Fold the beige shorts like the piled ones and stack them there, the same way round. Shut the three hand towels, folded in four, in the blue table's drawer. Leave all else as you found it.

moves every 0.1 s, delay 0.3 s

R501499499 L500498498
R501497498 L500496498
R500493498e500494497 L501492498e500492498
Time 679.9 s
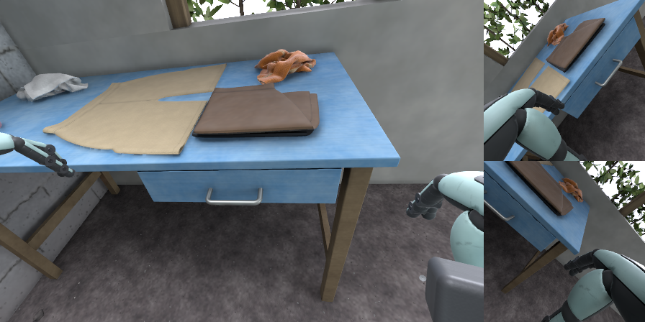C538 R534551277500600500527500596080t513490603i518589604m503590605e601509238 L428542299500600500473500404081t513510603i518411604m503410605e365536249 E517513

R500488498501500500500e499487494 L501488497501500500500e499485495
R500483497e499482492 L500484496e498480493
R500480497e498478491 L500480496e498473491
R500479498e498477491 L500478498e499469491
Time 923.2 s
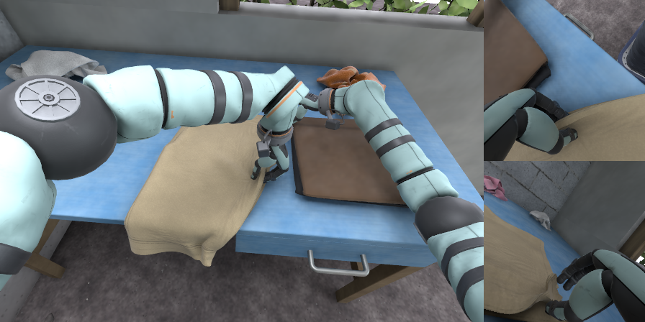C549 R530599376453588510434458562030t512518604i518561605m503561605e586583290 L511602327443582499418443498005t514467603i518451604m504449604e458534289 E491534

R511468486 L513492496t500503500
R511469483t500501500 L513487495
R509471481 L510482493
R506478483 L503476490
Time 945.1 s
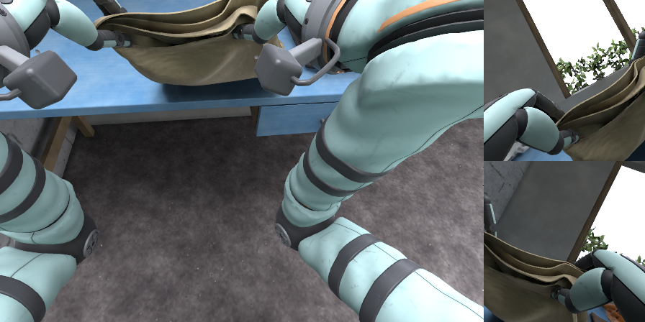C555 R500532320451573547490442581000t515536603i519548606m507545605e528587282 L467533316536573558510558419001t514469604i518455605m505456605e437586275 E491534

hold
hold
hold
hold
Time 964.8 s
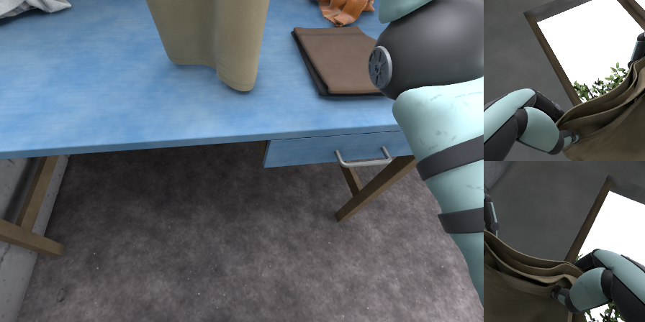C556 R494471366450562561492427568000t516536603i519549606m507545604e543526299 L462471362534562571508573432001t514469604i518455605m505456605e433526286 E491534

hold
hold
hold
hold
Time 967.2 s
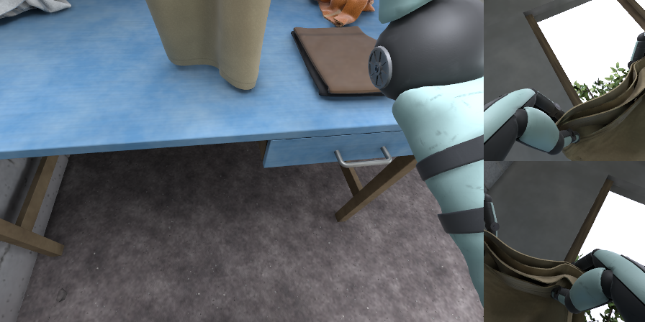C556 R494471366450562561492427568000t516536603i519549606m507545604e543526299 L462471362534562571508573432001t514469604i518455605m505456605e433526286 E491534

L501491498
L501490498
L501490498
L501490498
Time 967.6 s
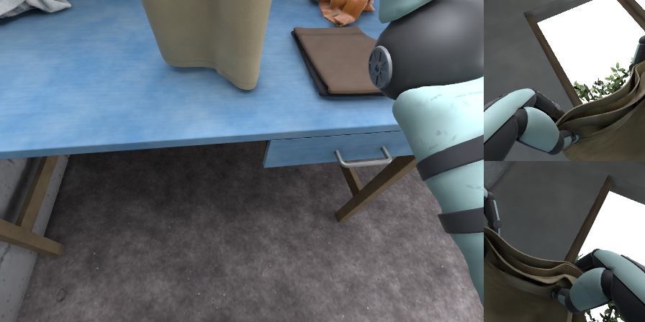C556 R494471366450562561492427568000t516536603i519549606m507545604e543526299 L463469362534562571508573432001t514469604i518455605m505456605e433524285 E491534

L501490498
L501491498
L501494498
hold
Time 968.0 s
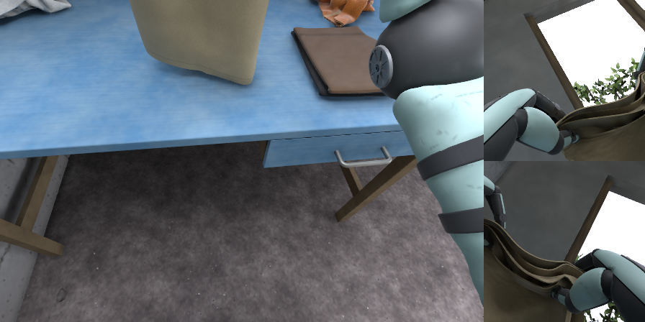C556 R494471366450562561492427568000t516536603i519549606m507545604e543526299 L463466362533562571508573432001t514469604i518455605m505456605e434520285 E491534

hold
hold
hold
hold
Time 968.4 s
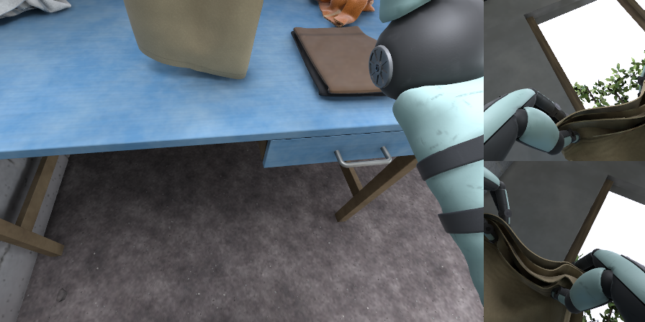C556 R494471366450562561492427568000t516536603i519549606m507545604e543526299 L463464363533562571508573432001t514469604i518455605m505456605e435519284 E491534

hold
hold
hold
hold
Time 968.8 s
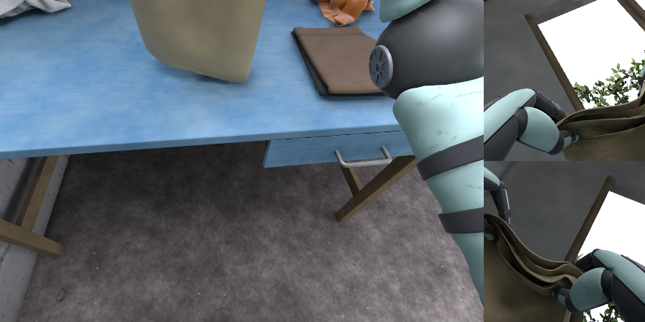C556 R494471366450562561492427568000t516536603i519549606m507545604e543526299 L463464363533562571508573432001t514469604i518455605m505456605e435519284 E491534

hold
hold
hold
hold
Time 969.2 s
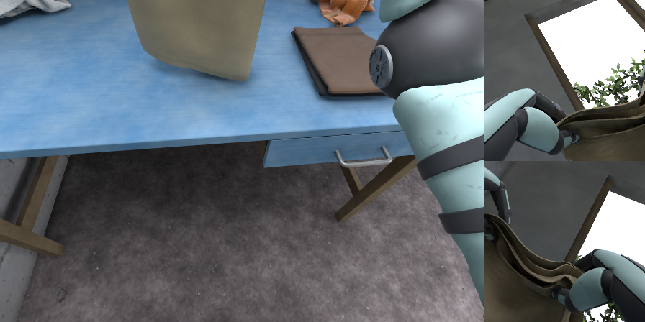C556 R494471366450562561492427568000t516536603i519549606m507545604e543526299 L463464363533562571508573432001t514469604i518455605m505456605e435519284 E491534

hold
hold
hold
hold
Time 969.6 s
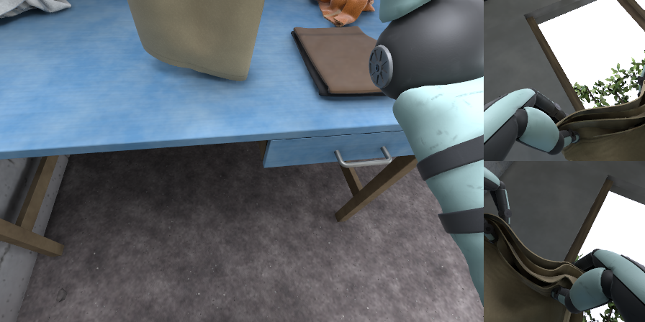C556 R494471366450562561492427568000t516536603i519549606m507545604e543526299 L463464363533562571508573432001t514469604i518455605m505456605e435519284 E491534

R500499499 L500499498
R500500499
Re503500499 L500499499e498500499
Re504498497 Le497499497
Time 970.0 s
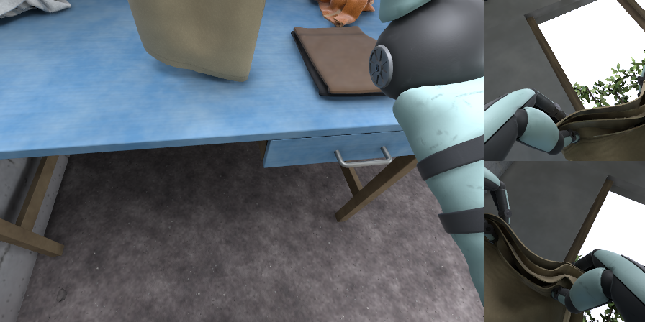C556 R494471366450562561492427568000t516536603i519549606m507545604e543526299 L463464363533562571508573432001t514469604i518455605m505456605e435519284 E491534

R501498497e504498496 L500499497e497499497
Re504498495 Le498500496
R500501500e504497494 Le498498495
Re504496494 Le497497494
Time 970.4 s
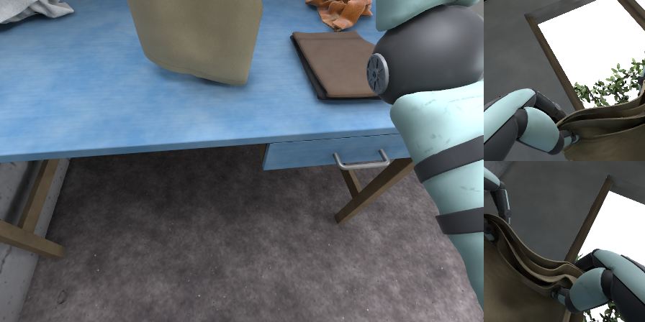C554 R494475368450561561492427568000t516536603i519549606m507545604e544530300 L463468365533562571508573432001t514469604i518455605m505456605e433523285 E491534

Re505496493 Le497496493
Re505494491 Le497495492
Re506493490 Le497494491
Re506493490 Le497494491
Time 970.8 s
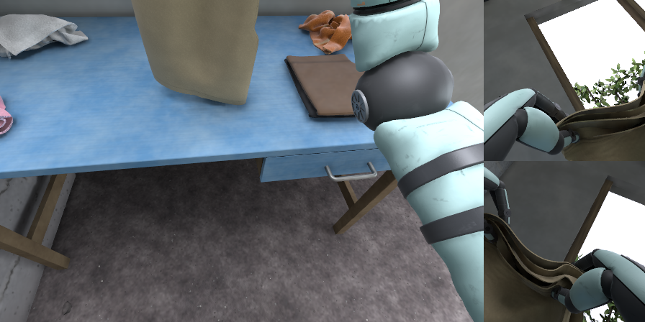C552 R493486374450561561492427568000t516536603i519549606m507545604e545538304 L462479371533562571509573432001t514469604i518455605m505456605e431532289 E491534

Re505492490 Le498493490
R500500499e504491490 Le498492490
Re504490490 Le498492490
Re504490490 L500499498e499492490
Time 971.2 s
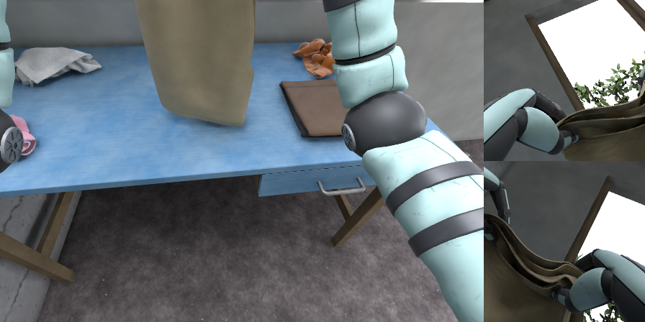C548 R491499382449561561492427567000t516536603i519549606m507545604e546548307 L461492378533562571509573433001t514469604i518455605m505456605e429542292 E491534

R501498498e504489490 Le500491490
Re504489491 L501497498e500491491
R500498498e503491492 Le499491492
R500498498e501492493 L500498498e499493493
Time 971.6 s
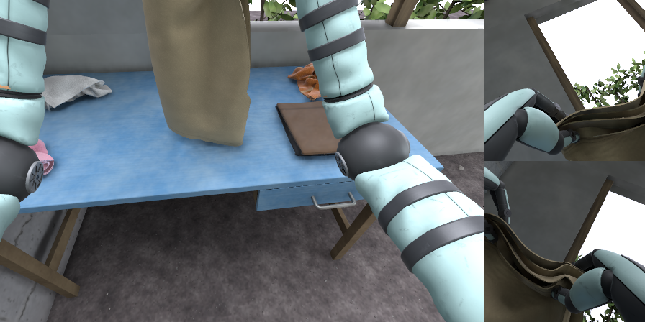C545 R490512388449561561492427568000t516536603i519549606m507545604e547556309 L459505384533562571509573433001t514469604i518455605m505456605e427551294 E491534

Re501492494 Le500493494
L500497498
R501497498e501494497 Le500495497
R501497498
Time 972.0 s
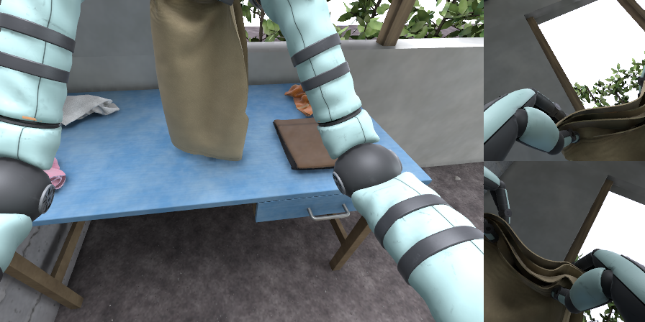C543 R489521393449561560492427568000t516536603i519549606m507545604e548562310 L458514389533562571509573432001t514469604i518455605m505456605e426557295 E491534

hold
hold
hold
hold
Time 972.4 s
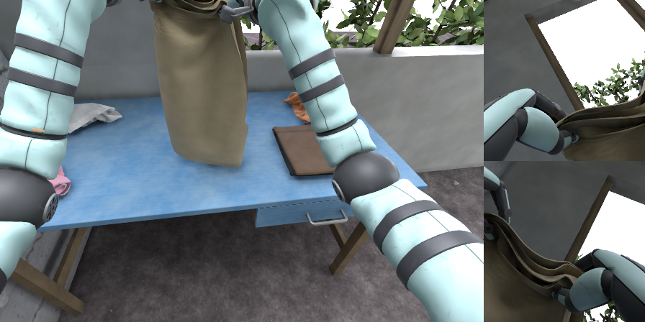C542 R489524395449562560492427568000t516536603i519549606m507545604e548565311 L458517391533562571509573432001t514469604i518455605m505456605e426559296 E491534

hold
hold
hold
R504495497500501499500 L504496497500501500500
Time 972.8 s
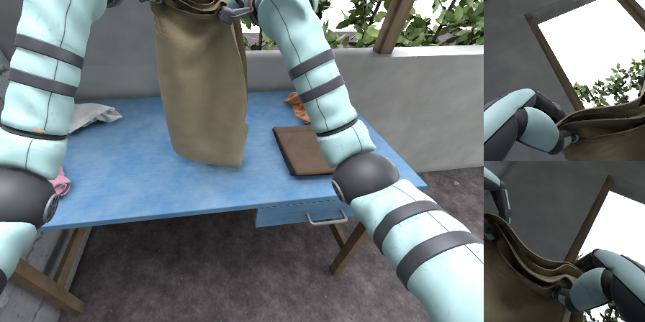C542 R489524394449562560492427568000t516536603i519549606m507545604e548564311 L458517391533562571509573432001t514469604i518455605m505456605e426559296 E491534

R508494496500502499500 L508494497500503500500
R513492494500503500500 L513492497500504500500
R516490493500504500500 L516490497501504500500
R517490493501504500500 L517489497501504500500
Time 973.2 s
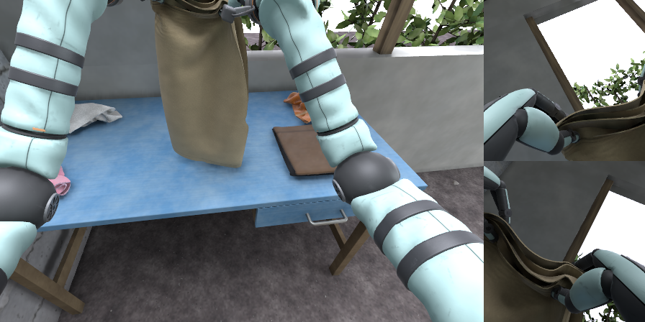C542 R490523394450562561492427568000t516536603i519549606m507545604e548564311 L460516390534562571508573432001t514469604i518455605m505456605e426559296 E491534

R517490493501504500500 L516489497500504500500
R517490493500504500500 L516490497500504500500
R517490493500504500500 L517490497500505499500
R517490493500505500500 L517491497500505499500
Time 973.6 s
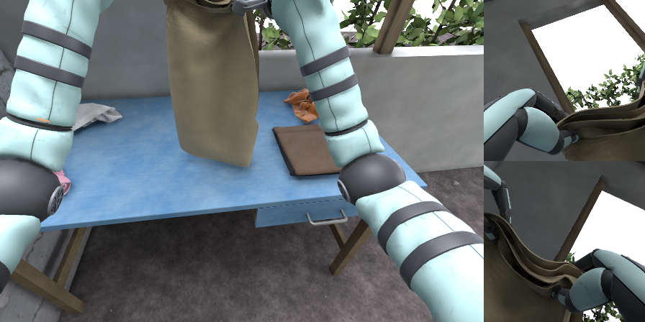C542 R498519392454562564496427568000t516536603i519549606m507545604e551565311 L467512390538562568503573432001t514469604i518455605m505456605e429555297 E491534

R517490493500505500500 L516489497501504500500
R517490493500504500500 L516490497501504500500
R517490493500504500500 L517490497500505500500
R516489493500504500500 L516490497500505500500
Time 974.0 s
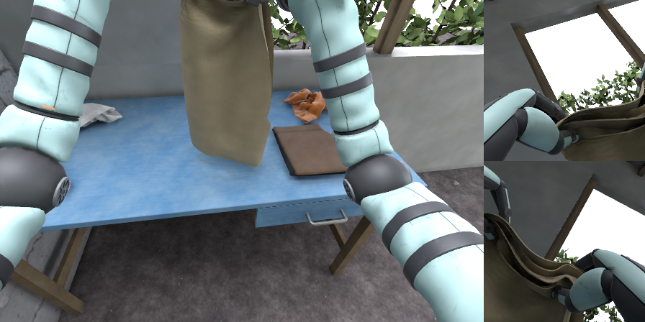C542 R506516389459562567501427568000t516536603i519549606m507545604e554565311 L475509390543562566499573432001t514469604i518455605m505456605e433551297 E491534

R515490494500504499500 L515490497500504500500
R512492494500504499500 L512492497500503500500
R508494496 L508494497501502500500
R504496497500501500500
